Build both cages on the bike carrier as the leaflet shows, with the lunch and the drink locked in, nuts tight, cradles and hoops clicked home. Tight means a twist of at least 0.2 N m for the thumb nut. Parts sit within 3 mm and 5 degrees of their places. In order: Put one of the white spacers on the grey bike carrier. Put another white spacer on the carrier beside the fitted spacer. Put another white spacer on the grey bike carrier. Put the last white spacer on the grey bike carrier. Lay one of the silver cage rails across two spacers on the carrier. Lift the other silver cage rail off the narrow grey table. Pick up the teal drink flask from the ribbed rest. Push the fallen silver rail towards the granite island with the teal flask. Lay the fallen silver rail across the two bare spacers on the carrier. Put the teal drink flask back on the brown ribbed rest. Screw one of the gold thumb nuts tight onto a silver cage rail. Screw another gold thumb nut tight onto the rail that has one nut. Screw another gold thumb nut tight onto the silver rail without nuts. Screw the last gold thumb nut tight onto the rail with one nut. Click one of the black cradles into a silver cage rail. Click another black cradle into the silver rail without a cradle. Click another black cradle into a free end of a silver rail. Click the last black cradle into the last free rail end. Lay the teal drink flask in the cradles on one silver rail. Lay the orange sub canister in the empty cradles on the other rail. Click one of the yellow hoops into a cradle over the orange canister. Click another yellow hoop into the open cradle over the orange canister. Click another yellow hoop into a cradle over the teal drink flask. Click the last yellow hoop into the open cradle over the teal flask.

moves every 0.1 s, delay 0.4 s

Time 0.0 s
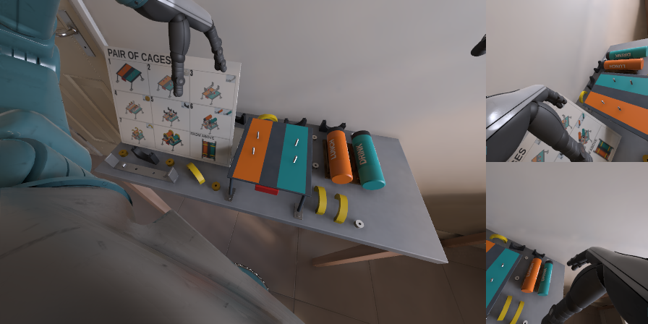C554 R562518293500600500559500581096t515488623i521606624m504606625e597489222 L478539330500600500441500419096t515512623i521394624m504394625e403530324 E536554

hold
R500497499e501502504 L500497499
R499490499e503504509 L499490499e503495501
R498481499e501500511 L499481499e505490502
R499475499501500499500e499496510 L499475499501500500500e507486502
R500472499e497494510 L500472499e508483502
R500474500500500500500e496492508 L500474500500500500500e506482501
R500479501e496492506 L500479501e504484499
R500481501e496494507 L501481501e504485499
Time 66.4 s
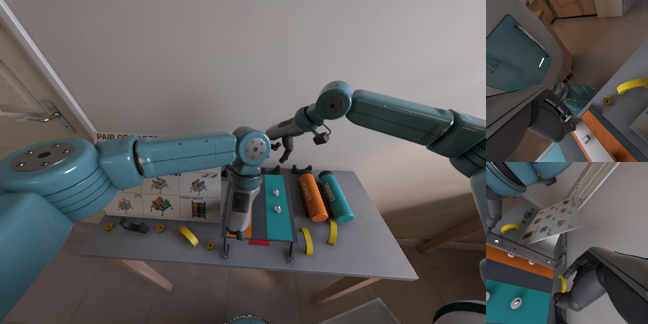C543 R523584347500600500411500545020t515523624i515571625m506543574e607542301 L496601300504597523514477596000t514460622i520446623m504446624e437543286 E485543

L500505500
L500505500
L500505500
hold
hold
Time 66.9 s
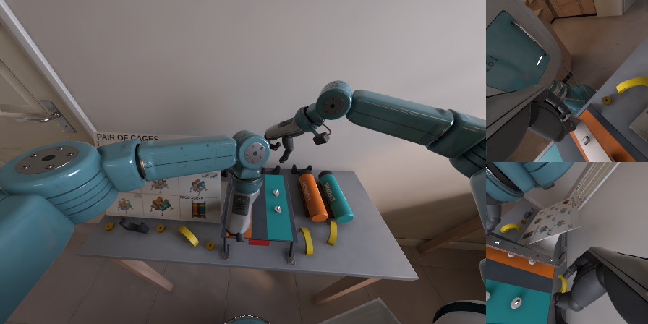C543 R523584347500600500411500545020t515523624i515571625m506543574e607542301 L496604300504597523514476596000t514459622i520445623m504446624e437544286 E485543

hold
L500494500
L500489500
L500487500
L500488500
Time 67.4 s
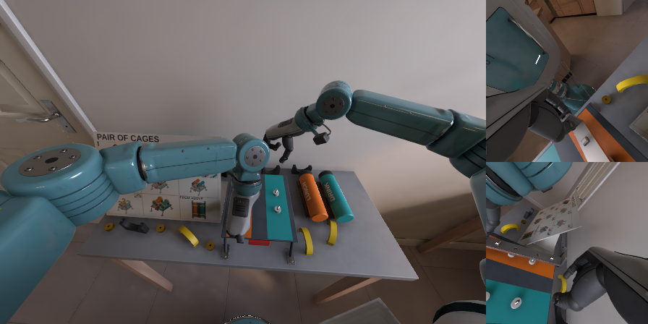C543 R523584347500600500411500545020t515523624i515571625m506543574e607542301 L496605300504597523514476596000t514459622i520445623m504446624e437545286 E485543

L500492500
hold
hold
Lt504462476m501518489
L500499500500500500500
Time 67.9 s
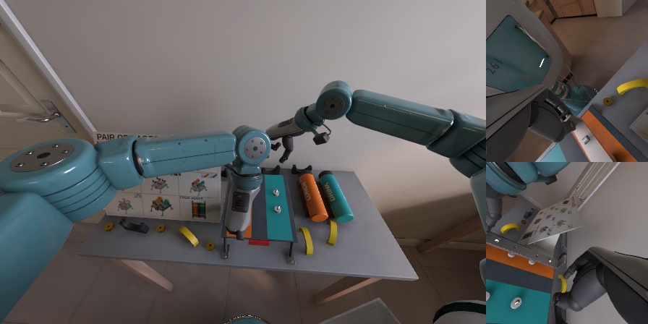C543 R523584347500600500411500545020t515523624i515571625m506543574e607542301 L496599300504597523514477596000t514459622i520445623m504446624e437542286 E485543

L500496501497499500500
L501493501495498500500
L501495501496499500500
L500498500
hold
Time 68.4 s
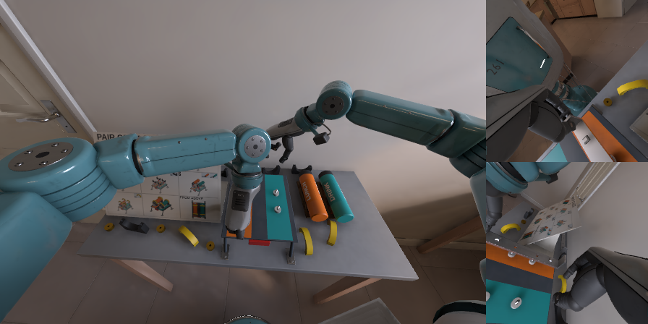C543 R523584347500600500411500545020t515523624i515571625m506543574e607542301 L496599300504598521514479597000t514460622i520446623m504446624e438542286 E485543

hold
hold
L500501500
L500503500
L500505500
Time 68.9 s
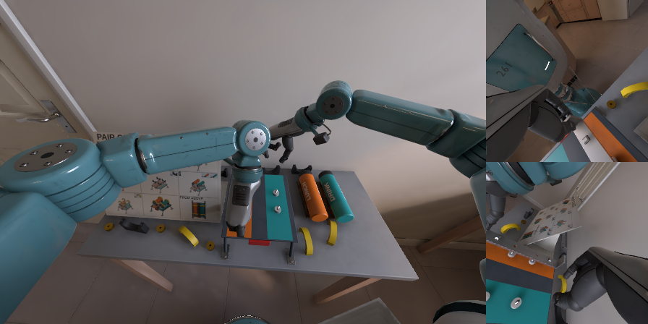C543 R523584347500600500411500545020t515523624i515571625m506543574e607542301 L496598300504598517513483598000t514460622i520446623m504446624e439543286 E485543

L500504500
L500503500e499498500
L500503500t505462476i500522488m501518488e499498500
L500503500e499500500
L500503500
L500503500
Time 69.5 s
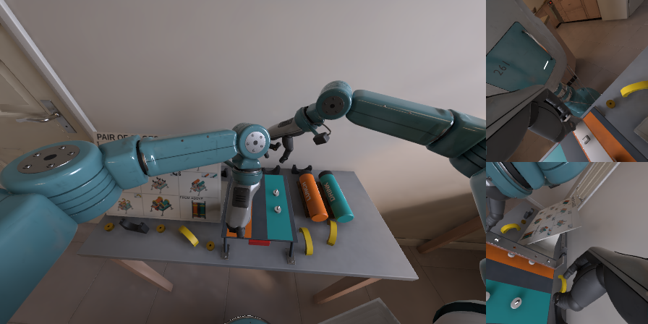C543 R523584347500600500411500545020t515523624i515571625m506543574e607542301 L496599300504598517513483598000t514460622i520446623m504446624e439543286 E485543

L500504500
L500505500
L500505500
L500505500
L500505500
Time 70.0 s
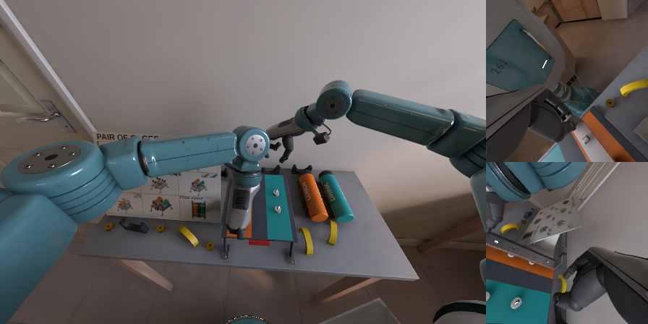C543 R523583347500600500411500545020t515523624i515571625m506543574e607542301 L496601300504598517513483598000t515460622i520445623m504446624e439544286 E485543

L500503500
L500501500
hold
hold
L500500500500499500500t502470485i500517492m501514492
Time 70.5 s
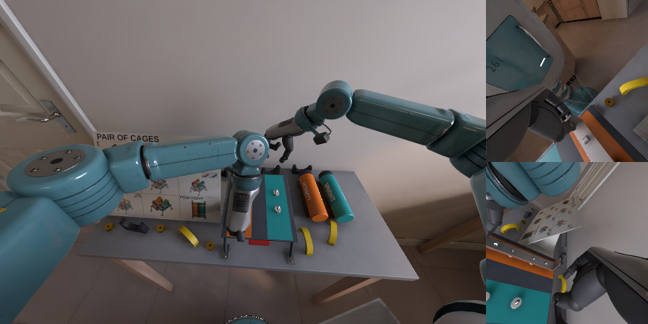C543 R523583347500600500411500545020t515523624i515571625m506543574e607542301 L496604300504598517513483598000t515460622i520445623m504446624e439545286 E485543

Lt500489496i500506498m500505498
L500499500t500501500i500499500m500499500
Li500499500
Lt500501500i500498500m500498500
Lt500501500i500498500m500498500
Lt500506500i500494500m500493500
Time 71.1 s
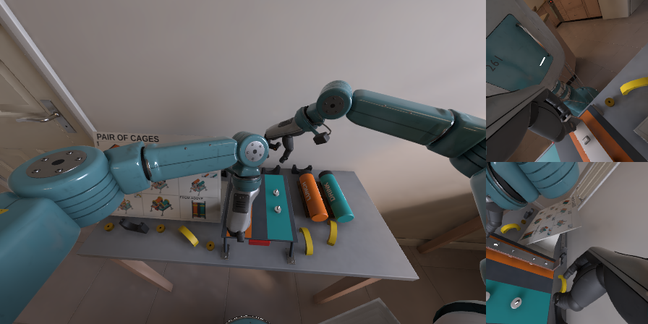C543 R523583347500600500411500545020t515523624i515571625m506543574e607542301 L496604300504599517512483598001t515461623i520445624m504446624e439546286 E485543

Lt500509501i500491501m500491501
Li501492501
Li501496501
Li501500501
hold
hold
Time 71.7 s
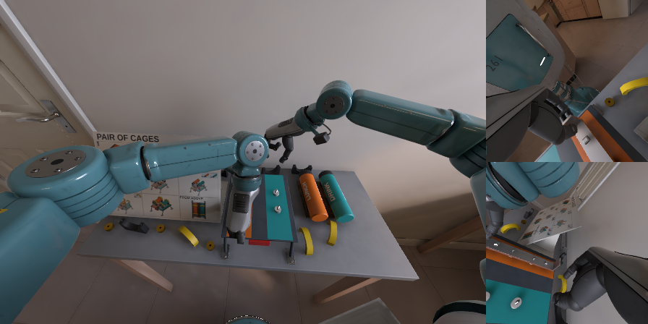C543 R523583347500600500411500545020t515523624i515571625m506543574e607542301 L496604300504598517512483598016t514468623i520437624m504437625e439546286 E485543

L500490499t501500500
L498478498
L495466493499500500500e494481501
L492461488497500501500e491478500
L490465481493500502500i500499500e491481499
L490474477490500502500e493482499
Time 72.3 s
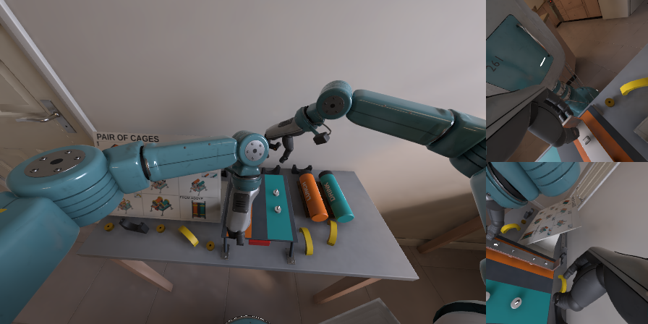C543 R523583347500600500411500545020t515523624i515571625m506543574e607542301 L496601300504598517512483598021t515472624i521435626m504435625e438543286 E485543

L490486478489500502500e493489499
L490496483491500502500
L494500490
L498500496498500501500
hold
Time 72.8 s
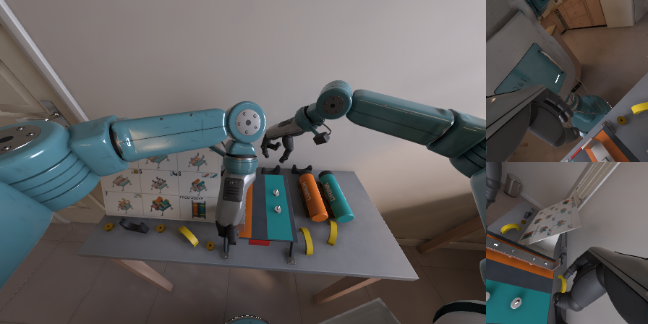C543 R523583347500600500411500545020t515523624i515571625m506543574e607542301 L491584291501600507512493599022t515472624i521435626m504435625e433534286 E485543

hold
hold
B501503494
B503509483
B506515470
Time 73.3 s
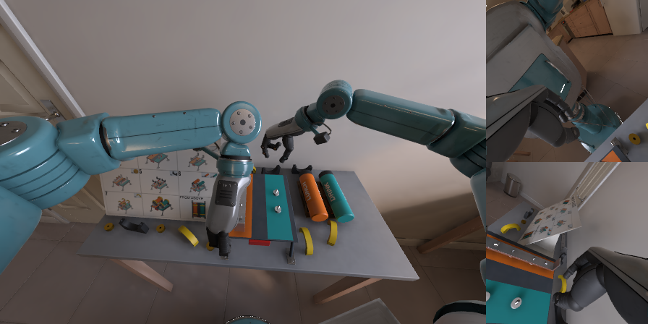C543 R523583347500600500411500545020t515523624i515571625m506543574e607542301 L489584287500600500512500599022t515472624i521434626m504435625e432534286 E485543

B509520459
L500500501 B511525449
B513529441
B515533434
B516535429
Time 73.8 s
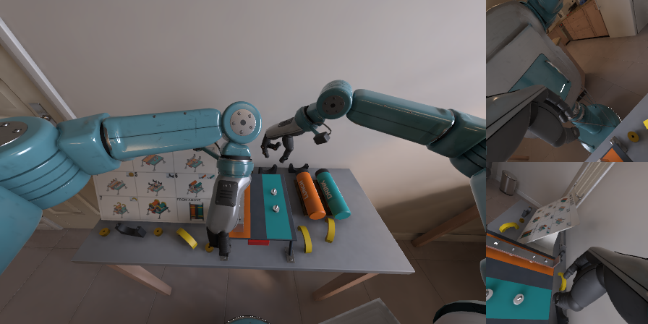C543 R523583347500600500411500545020t515523624i515571625m506543574e607542299 L489584287500600500513500599022t515472624i521434626m504435625e432534287 E485543

B516536426
B517537425
B517536426
B516534429
B515532434
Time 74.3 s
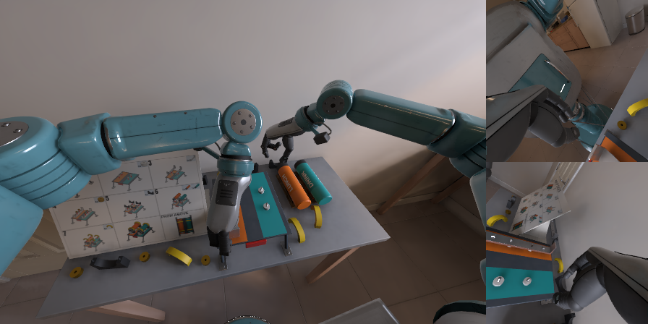C543 R523583347500600500411500545020t515523624i515571625m506543574e608542298 L489584287500600500513500599022t515472624i521434626m504435625e432534288 E485543

B513529440
B511525449
B508520459
B506515470
B504509482
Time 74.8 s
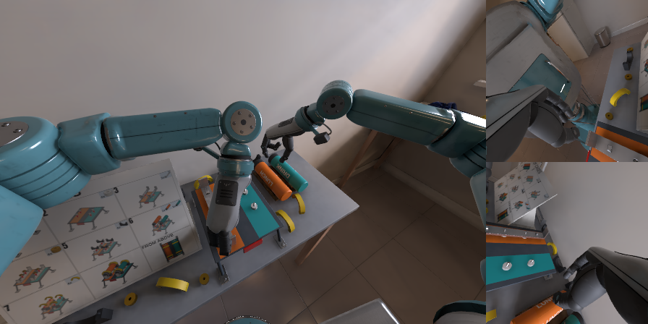C543 R523583347500600500411500545020t515523624i515571625m506543574e607542299 L489584287499600500513500599022t515472624i521434626m504435625e432534287 E485543

hold
hold
hold
hold
hold
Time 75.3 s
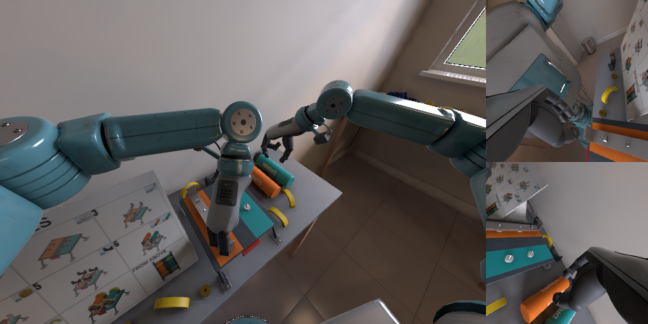C543 R523583347500600500411500545020t515523624i515571625m506543574e607542301 L489584287500600500513500599022t515472624i521434626m504435625e432534286 E485543

L496493501500494500500
L491485501500487500500
L483479502499483500500
L476476503499482499500
L470473503499482499500e462485487
